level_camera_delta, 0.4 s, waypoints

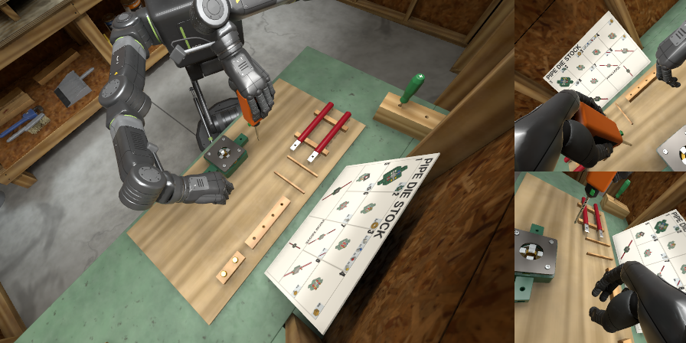R -175 613 213, 0 100 0, 94 0 34, 15, tips 15 32 124, 24 62 125, 6 62 125, -10 40 66, -22 39 59. L -68 492 390, 3 100 -4, -64 5 77, 36, tips 13 -21 124, 22 -71 125, 4 -72 125, -11 -70 120, -28 -68 109. Base. Camera 742, -9 91 40, 99 10 0

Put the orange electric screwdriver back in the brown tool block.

R501500500500500500499t500500500m500500500r500500500l500500500 L628498516500498501485t506459484i499522493m500511497r501506498l500500500 B500500500
